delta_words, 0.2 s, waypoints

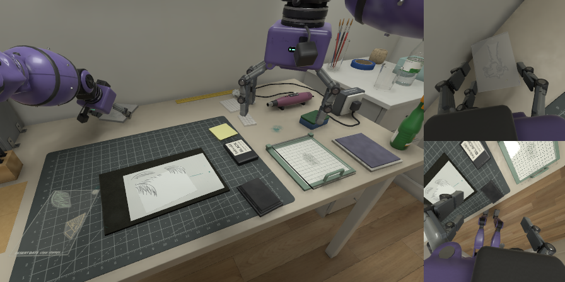R 141 228 381, 0 100 0, 92 0 -39, 128. L -376 432 740, 0 77 64, 97 16 -19, 101. Camera 470, 0 61 79, 100 0 0

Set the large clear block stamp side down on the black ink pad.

R near 1 tipaway 0 open 1 L right 31 up 37 near 25 tipaway 0 close 10
